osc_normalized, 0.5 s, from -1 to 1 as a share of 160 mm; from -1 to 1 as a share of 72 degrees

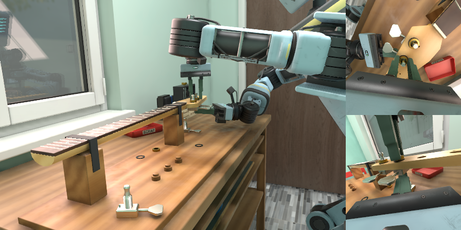R 535 80 98, 71 70 11, 70 -72 1, 0. L 537 84 155, 0 0 -100, 82 57 0, 23. Base. Camera 8 975 286, 57 -80 -19, -82 -58 -5

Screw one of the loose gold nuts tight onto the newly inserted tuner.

[0.000, 0.000, 0.000, 0.000, 0.000, 0.000, 1.00, 0.001, -0.002, -0.001, -0.006, -0.003, -0.781, 1.00, 0.000, 0.000, 0.000]
